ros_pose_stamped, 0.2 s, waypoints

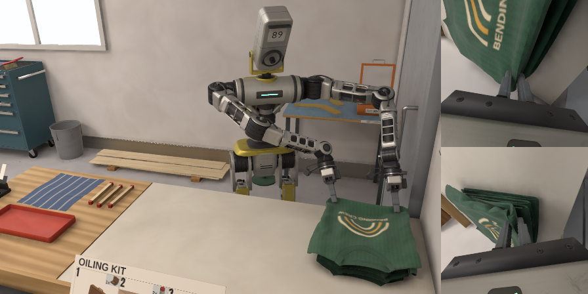R 456 193 890, 62 7 -78, -74 38 -56, 14. L 559 397 891, 58 -6 -81, -74 38 -56, 14. Base. Camera 1749 -361 1729, -91 7 -40, 10 99 -4
right_pose: {position: {x: 0.4556, y: 0.1927, z: 0.8905}, orientation: {x: -0.536, y: 0.776, z: -0.156, w: 0.292}}
right_gripper: {position: 0.0145}
left_pose: {position: {x: 0.5592, y: 0.3968, z: 0.8907}, orientation: {x: -0.521, y: 0.796, z: -0.195, w: 0.237}}
left_gripper: {position: 0.0139}
base: {forward: 0.0000, left: 0.0000, turn_left: 0.000}

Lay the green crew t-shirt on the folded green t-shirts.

right_pose: {position: {x: 0.4563, y: 0.1929, z: 0.8900}, orientation: {x: -0.537, y: 0.776, z: -0.157, w: 0.291}}
right_gripper: {position: 0.0219}
left_pose: {position: {x: 0.5594, y: 0.3958, z: 0.8907}, orientation: {x: -0.521, y: 0.796, z: -0.195, w: 0.238}}
left_gripper: {position: 0.0220}
base: {forward: -0.0001, left: 0.0000, turn_left: 0.000}
